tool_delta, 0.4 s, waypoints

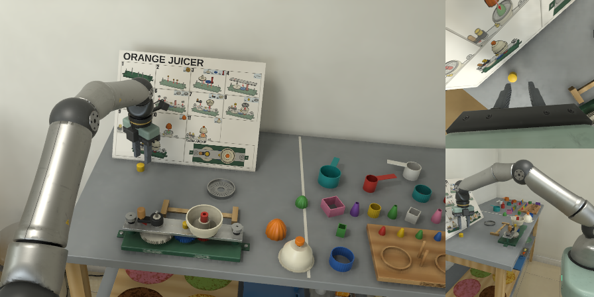R -193 922 1208, 0 100 -1, 77 -1 -64, 36. Base. Camera 990, 3 59 81, 100 -5 0

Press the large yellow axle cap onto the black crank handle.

R506482519501501500500
